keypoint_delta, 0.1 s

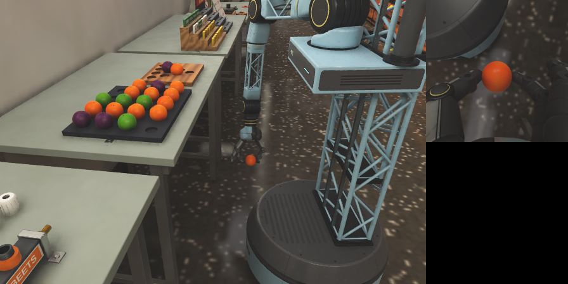R 181 939 1413, 0 92 -40, -100 0 0, 51, tips 0 -39 176, 30 97 176, 0 36 178, -30 95 176. Camera 1318, -1 51 86, 100 2 0

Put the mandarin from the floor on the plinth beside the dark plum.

R508434505485500499515500499t500508498i500500500m500488497r500500500
